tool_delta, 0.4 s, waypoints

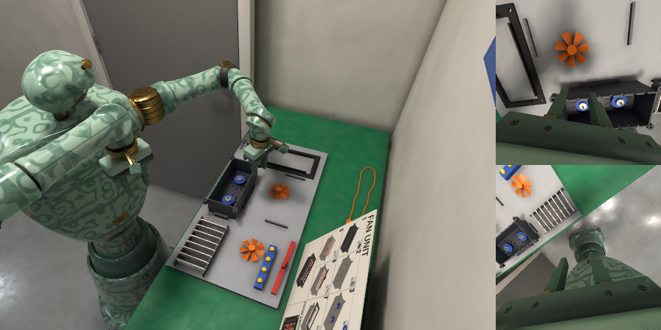R -289 625 547, 1 100 0, -68 1 -73, 40. L 34 805 782, -1 100 0, -67 0 -75, 38. Camera 918, 0 71 71, 100 1 0

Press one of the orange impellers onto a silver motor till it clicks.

R500500500500500500500 L564470534501500500500
